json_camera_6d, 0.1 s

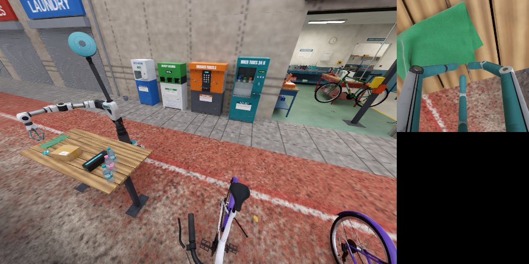R -1911 87 1605, -1 84 54, -92 20 -33, 23, tips 0 -18 199, 16 9 199, -16 9 199. Base. Camera 1046, 1 -84 -54
{"arm": {"position": [-1.911, 0.087, 1.605], "rotation": [0.385, 0.504, -0.773, -0.923, 0.203, -0.327], "gripper": 0.023, "thumb": [0.000, -0.018, 0.199], "index": [0.016, 0.009, 0.199], "middle": [-0.016, 0.009, 0.199]}, "base": [0.000, 0.000, 0.000]}

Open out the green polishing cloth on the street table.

{"arm": {"position": [-1.914, 0.123, 1.608], "rotation": [0.461, 0.487, -0.741, -0.887, 0.270, -0.375], "gripper": 0.023, "thumb": [0.000, -0.018, 0.199], "index": [0.016, 0.008, 0.199], "middle": [-0.016, 0.008, 0.199]}, "base": [0.000, 0.000, 0.000]}
